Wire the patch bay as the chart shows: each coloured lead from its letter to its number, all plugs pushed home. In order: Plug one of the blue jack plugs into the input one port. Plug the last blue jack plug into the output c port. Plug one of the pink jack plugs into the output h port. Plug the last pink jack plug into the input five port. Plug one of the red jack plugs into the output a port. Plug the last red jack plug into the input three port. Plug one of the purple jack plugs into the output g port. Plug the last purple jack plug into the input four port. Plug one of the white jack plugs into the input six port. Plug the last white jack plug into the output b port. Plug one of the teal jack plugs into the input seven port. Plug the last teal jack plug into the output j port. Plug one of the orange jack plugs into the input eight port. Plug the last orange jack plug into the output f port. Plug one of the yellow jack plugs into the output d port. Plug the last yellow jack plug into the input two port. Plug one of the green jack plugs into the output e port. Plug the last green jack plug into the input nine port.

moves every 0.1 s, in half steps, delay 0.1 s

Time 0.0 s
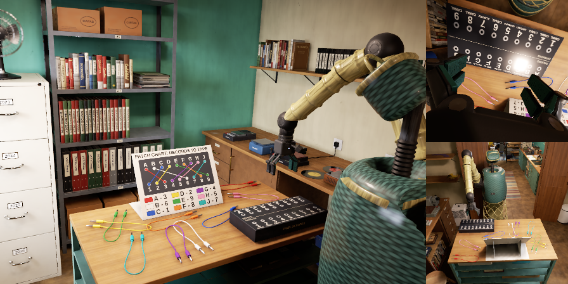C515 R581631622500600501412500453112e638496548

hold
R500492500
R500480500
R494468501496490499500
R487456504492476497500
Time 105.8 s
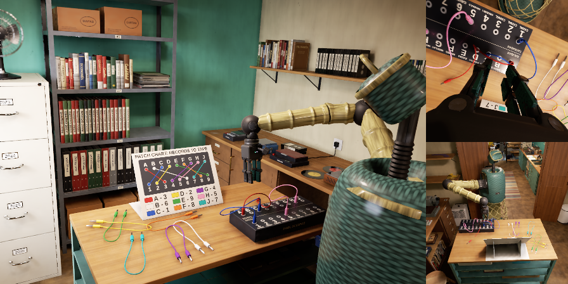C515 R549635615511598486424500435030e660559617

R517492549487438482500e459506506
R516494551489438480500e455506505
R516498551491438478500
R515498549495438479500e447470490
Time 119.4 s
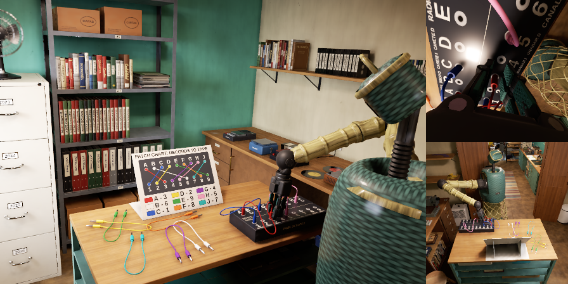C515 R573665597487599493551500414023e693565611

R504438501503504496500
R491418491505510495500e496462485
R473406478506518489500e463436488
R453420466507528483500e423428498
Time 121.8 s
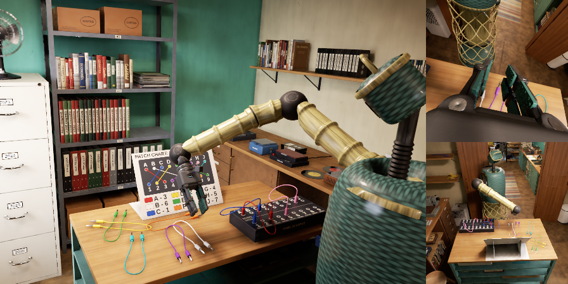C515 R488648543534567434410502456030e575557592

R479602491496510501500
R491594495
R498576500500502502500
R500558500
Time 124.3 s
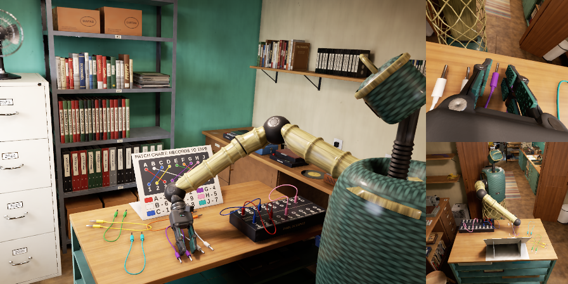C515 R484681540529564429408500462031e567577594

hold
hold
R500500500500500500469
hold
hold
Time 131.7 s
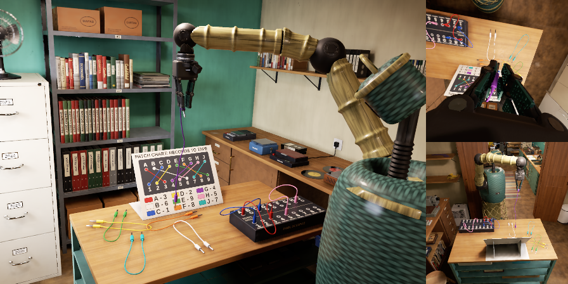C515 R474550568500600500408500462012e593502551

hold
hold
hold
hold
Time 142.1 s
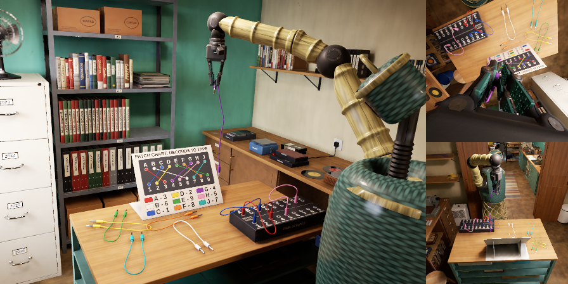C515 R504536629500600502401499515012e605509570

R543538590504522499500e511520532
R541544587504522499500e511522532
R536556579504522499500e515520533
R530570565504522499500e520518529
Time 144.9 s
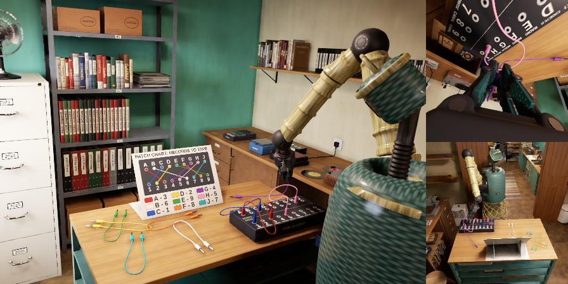C515 R590640630528581551413500549012e620493553

R513524494509500493500e445510491
R509514497507500497500
R504508499
R500502498
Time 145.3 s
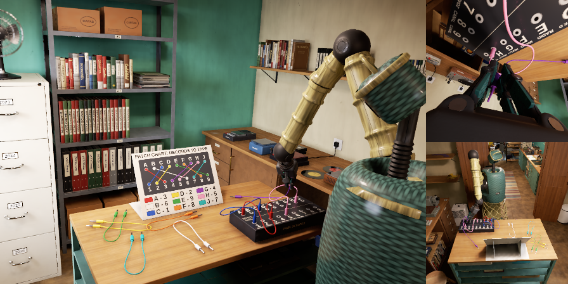C515 R593645629531577556413500549012e611495552

hold
hold
hold
hold
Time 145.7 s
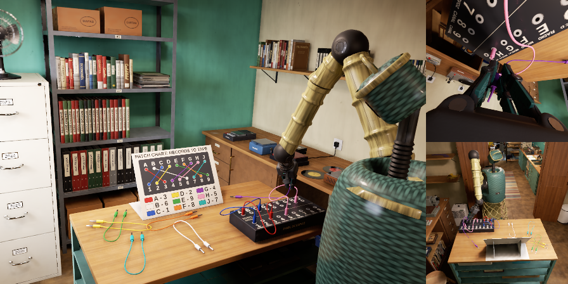C515 R593646629531577556413500548012e611495552

hold
R498506498
R498518498
R496534499
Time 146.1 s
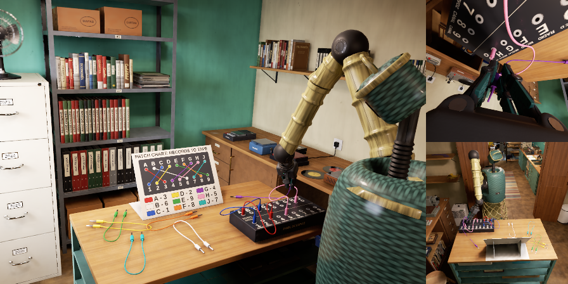C515 R593647628531577556413500549012e609496552

R494546499e463528527
R494548497e465530527
R496542497e468528523
R498530498e477520517
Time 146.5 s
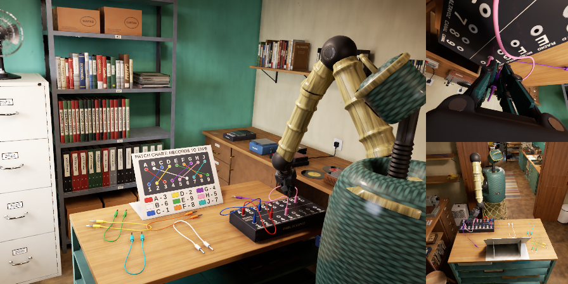C515 R592657628531577556413500549012e601502558

R498516498e488512510
R498508498
hold
R500498500
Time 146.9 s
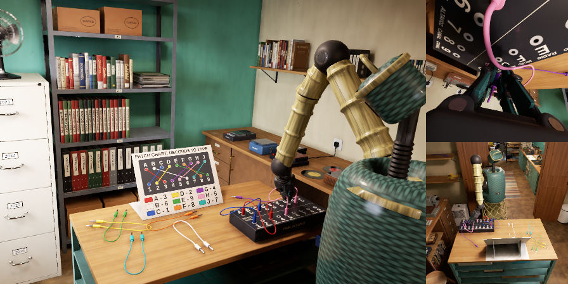C515 R592660628531577556413500549012e599503559

hold
hold
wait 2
R500502498
R502506498
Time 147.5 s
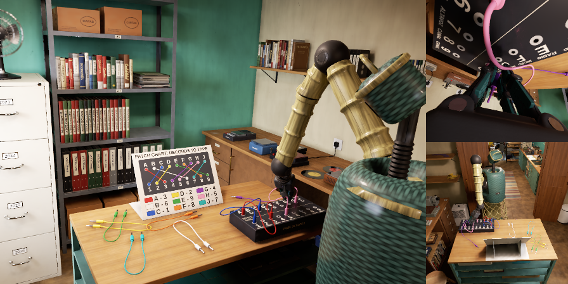C515 R592660628531577556413500549012e599503559

R502508498
R500508498
R500506498
R500504498
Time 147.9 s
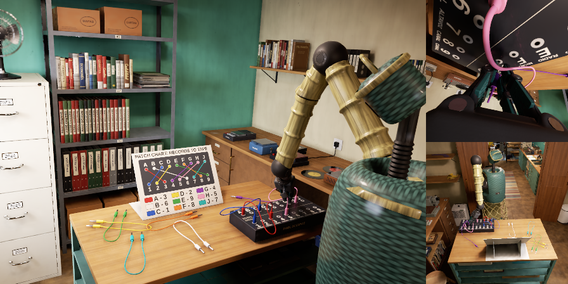C515 R592662628531577556413500549012e598505560

R500506498
R500508500
R500506500
R500506498
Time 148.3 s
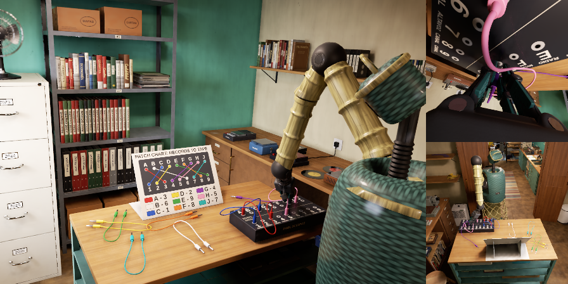C515 R592663628531577556413500549012e597506561

R500504498
hold
hold
hold
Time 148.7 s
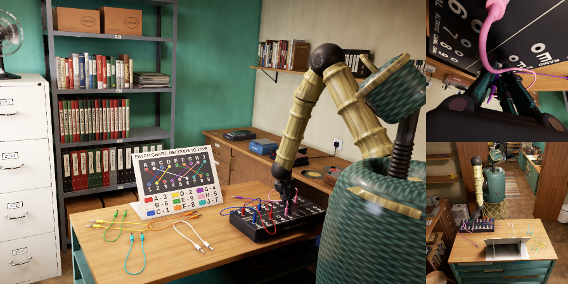C515 R592664628531577556413500548012e597506561

R498500498491500505500
R498504498482500509500
R500504498475500514500
R500504498471500518500
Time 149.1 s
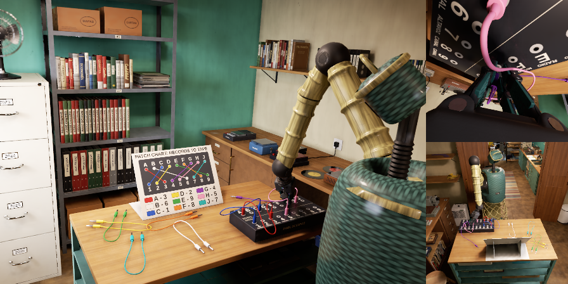C515 R592664628526584548413500549012e607504565

R500504498469500517500
R500506498469500517500e647516568
R500510498469500517500
R501512496469500517500
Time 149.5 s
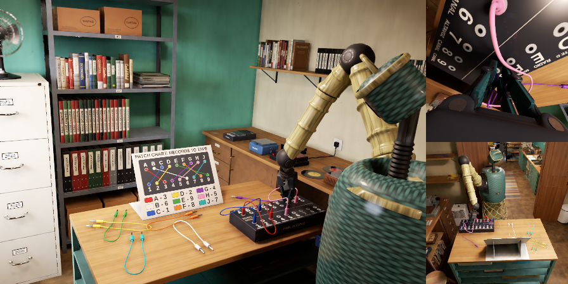C515 R592664628516594528413500549012e635506578

R499514496473498516500
R499516494478498513500
R497522493484500510500
R499528494
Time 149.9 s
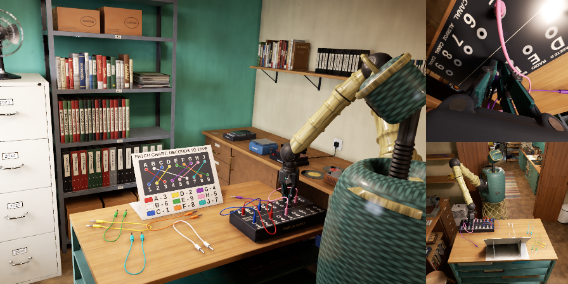C515 R593664629509598516413500548012e654512585

R498500500500500498500
hold
hold
hold
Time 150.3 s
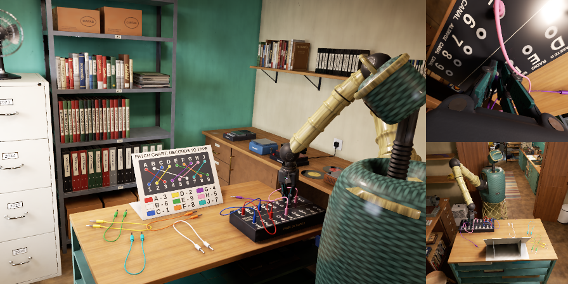C515 R593664629510598516413500549012e652511585

hold
hold
hold
R500498498
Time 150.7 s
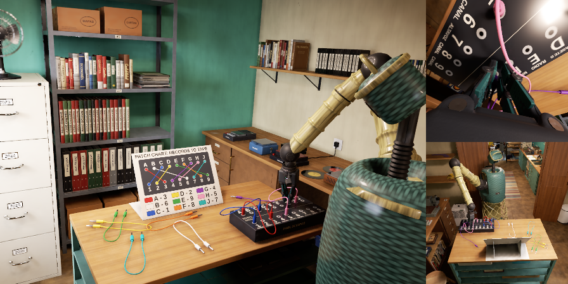C515 R593664629510598516413500548012e652511585

R503498496
R505498497
R505498497
R505500495
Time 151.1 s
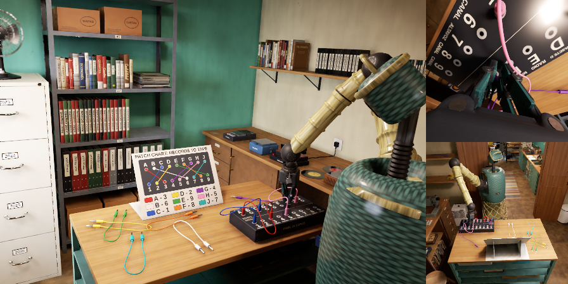C515 R593664629508598517412499548012e653511584

R500498498500500498500
hold
hold
hold
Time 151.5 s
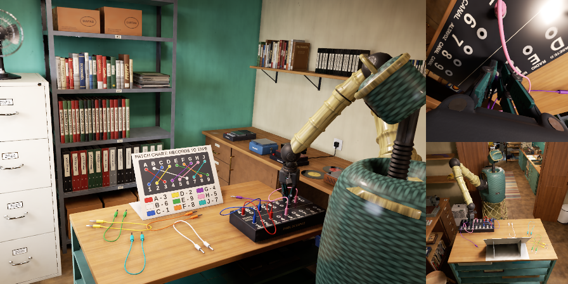C515 R593664628509598517412499548012e653511584

hold
hold
R500500500
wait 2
R500500500500502500510
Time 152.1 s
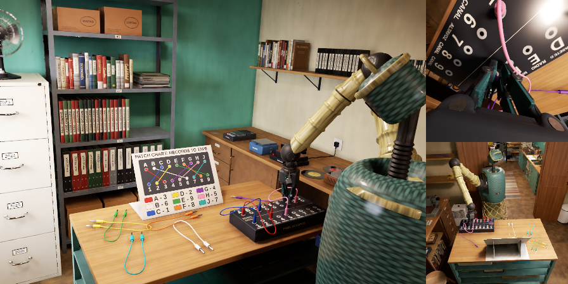C515 R593664629509598517412500548012e653511584

R500500500500500500505
hold
hold
R500496500
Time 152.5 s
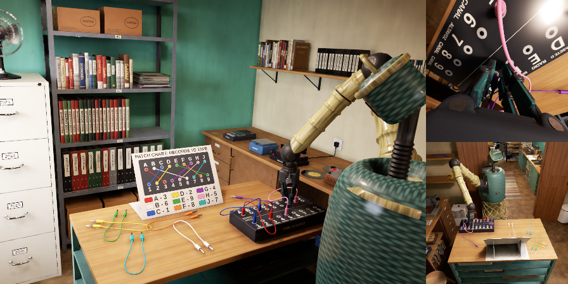C515 R593664629509598517412500548017e653511584

R500494500
R500494500
R500494500
R502494500
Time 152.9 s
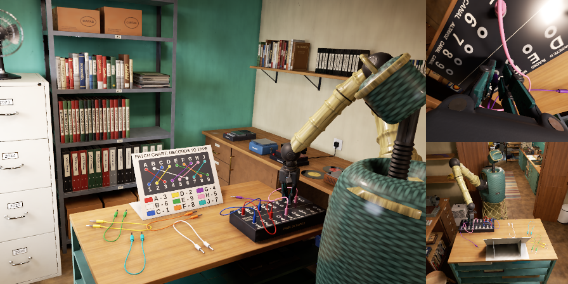C515 R593663629509598517412500548017e653511584

hold
R500498498
R498500498500500500482
hold
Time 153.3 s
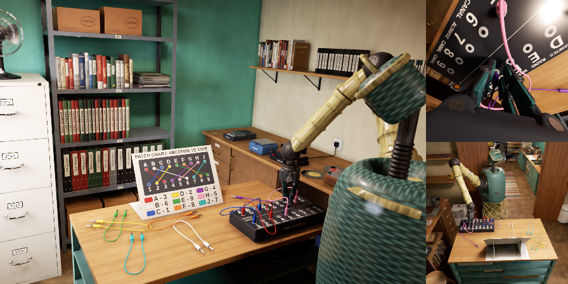C515 R593662629509598517412500548017e654511584

hold
hold
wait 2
R500500500
R500504500498500502500
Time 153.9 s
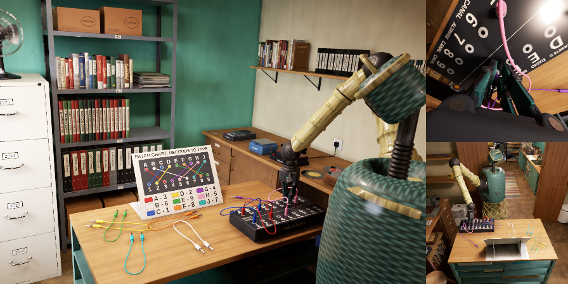C515 R593662629509598517412500548012e654511584

R500510500495500503500
R500514500
R500516500
R498520500
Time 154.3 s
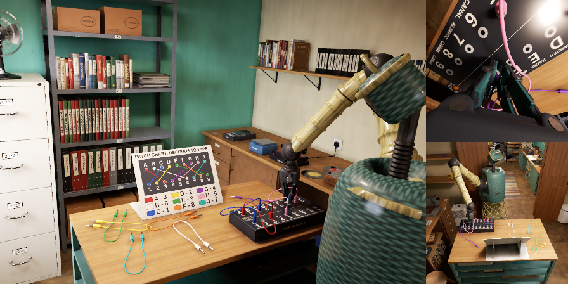C515 R593663629508598516412500548012e654512585

R500524500496500501500
R500522500
R500518498e504514513
R500518498e502512512
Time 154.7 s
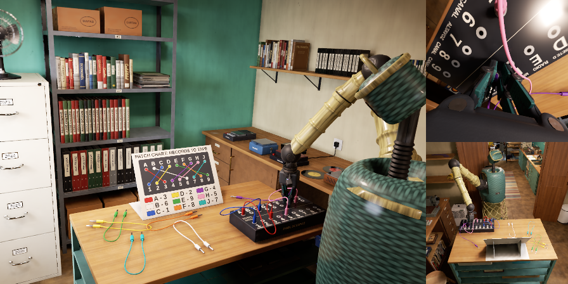C515 R593666629508599515412500548012e653513586

R500520498e500512512
Re502512512
hold
hold
R500502502500500500500
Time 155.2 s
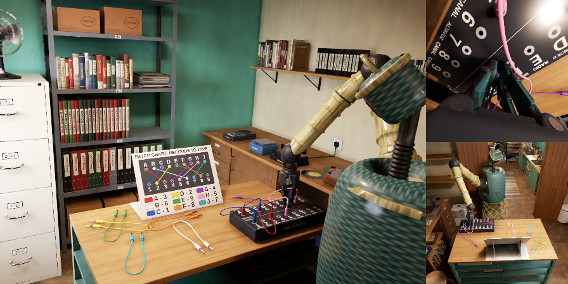C515 R593666629508598516412500548012e653513586

hold
hold
hold
R500500500500500500500
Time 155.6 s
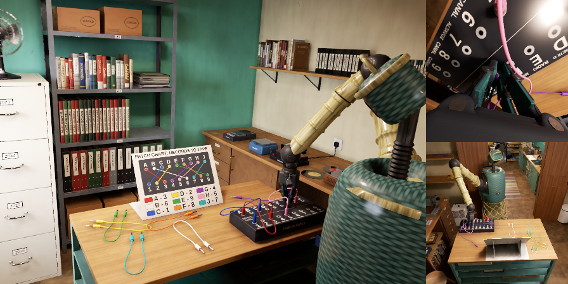C515 R593666629508598516412500548012e652512586

hold
hold
hold
R500500500500500500511
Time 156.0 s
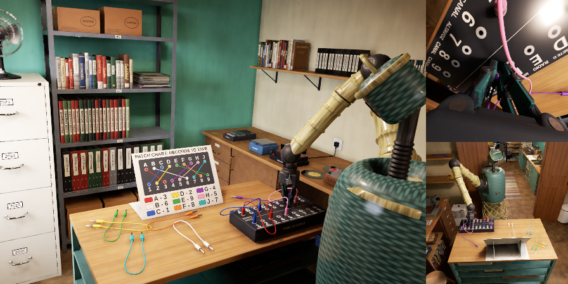C515 R593666629508598515412500548012e652512586

hold
hold
hold
R498498498
R497498495498500500500
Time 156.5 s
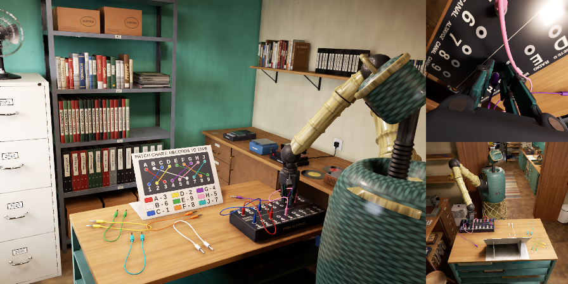C515 R593666629508598515412500548023e653512586

R495492493498500502500
R493468491498500502500
R489436490496502501500e548486477
R482412499493508505500e564490478
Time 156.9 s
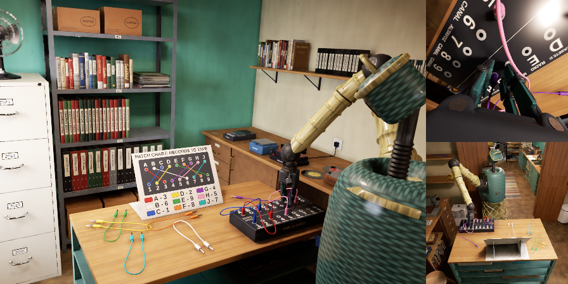C515 R592661628508599514412500548024e659511583

R474404512489516508500e565498486
R462414535482526511500e555518511
R451432553477534517507e544538531
R446454560474540522500e532552543
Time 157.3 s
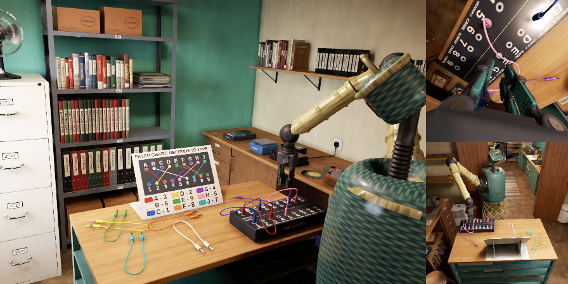C515 R585641632501600503421499561024e671514584

R444470560474544526500e523556548
R440480559475546529500e521558550
R438488557479548531500e521558546
R439494555483548534500
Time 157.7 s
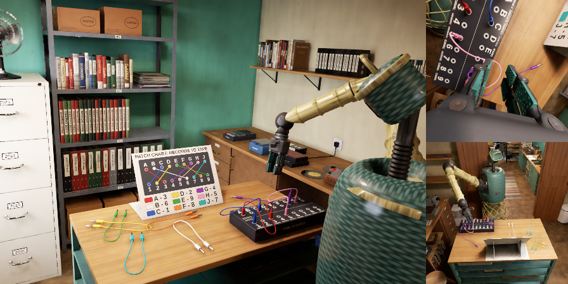C515 R573634646480597487445500584031e675526594

R441496556486548538500
R441498556488548539500
R441502556492548539500e528552529
R439512555496548540500e526554528
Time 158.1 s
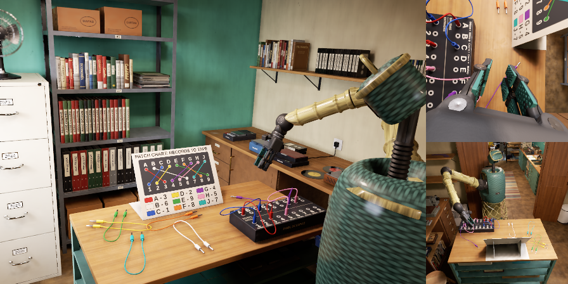C515 R560634658451586489478500598031e679536601

R439526553498548538500e515554531
R442550550501542533500
R449574543504534527500
R463596531505522519500
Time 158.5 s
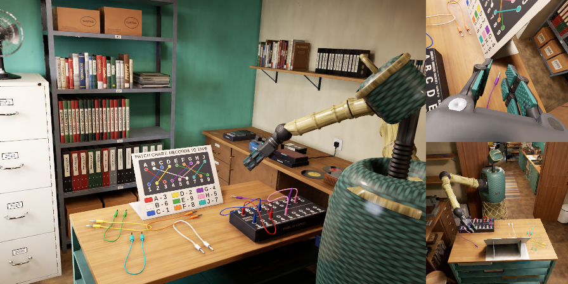C515 R546641669430571507510500600031e677548609

R477608521504514513500
R488604510
R495592503501504504500
R498574500
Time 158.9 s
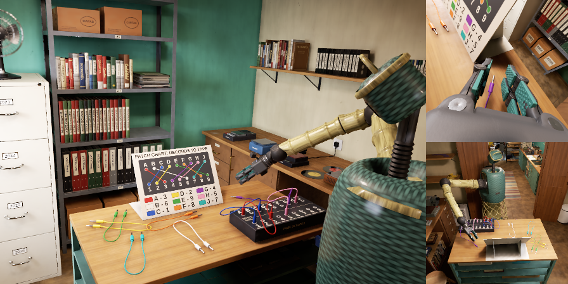C515 R542664673425565514518500598031e675564616

R500558500
R500540500
R498522498
R500508498
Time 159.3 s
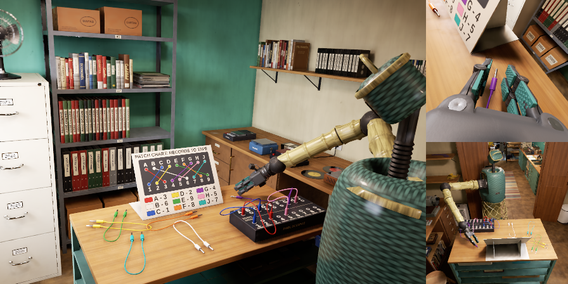C515 R541675673425564515519500598031e674571619

R500500498
hold
hold
hold
hold
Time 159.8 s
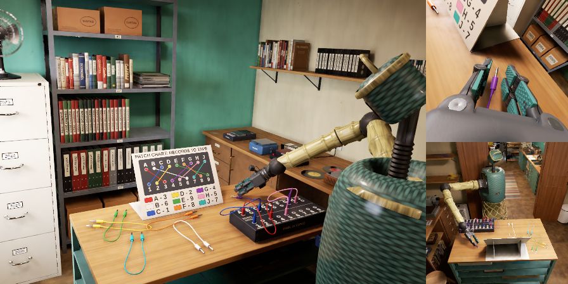C515 R541676673425564515519500598031e674571619

hold
R498500498
hold
R498498498
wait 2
R500502500500502500500
R502506502500504500500
R501508504
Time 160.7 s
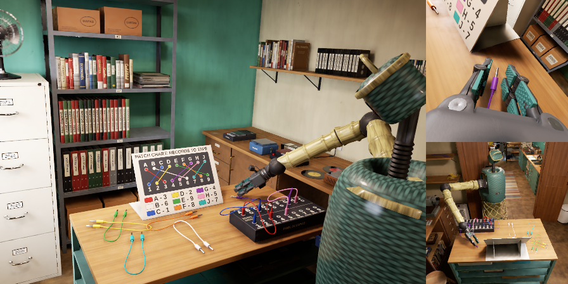C515 R541676673425564516520500598031e674571619

R500508502500502500500
R500510500
R498510498
R500510498
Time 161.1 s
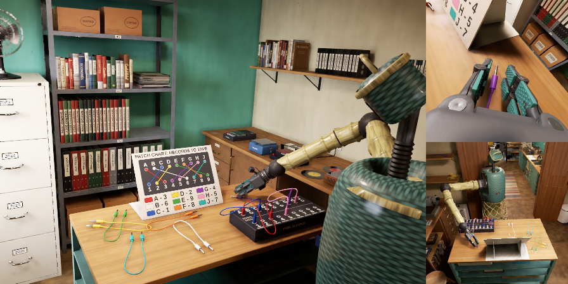C515 R541678674425564516522500598031e673573619

R500510500
R500510500
R500510498
R500498498
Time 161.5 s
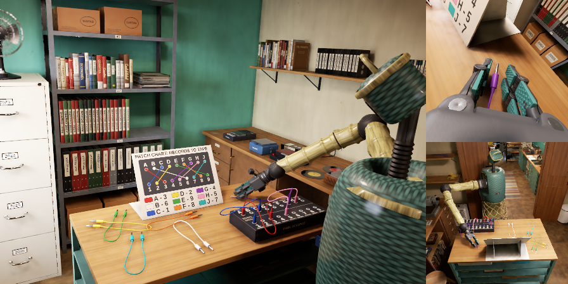C515 R541680674425564517521500598030e673575620

hold
R498498500
hold
hold
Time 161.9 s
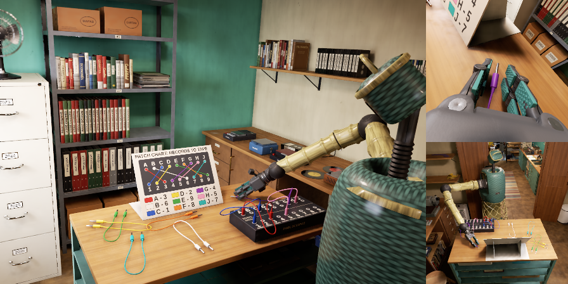C515 R541680674425564517521500598030e673574620

hold
R500500498500500500469
hold
hold
R498498500
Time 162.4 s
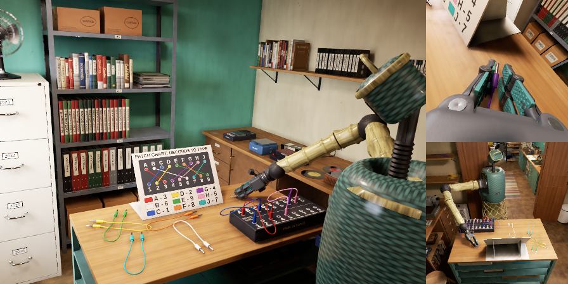C515 R542680674425564517522500598012e673574620

hold
hold
R500496498
R500488498
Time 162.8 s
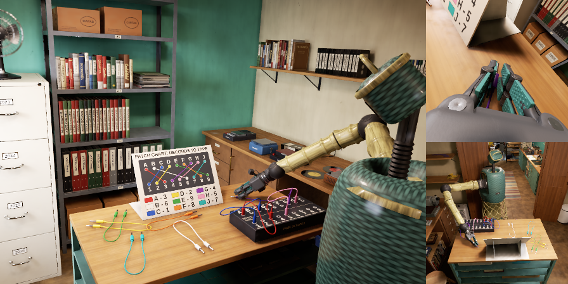C515 R541680674425564516521500598012e673574620

R500478498
R498458498500500498500
R498436498499500496500
R498414498497500491500
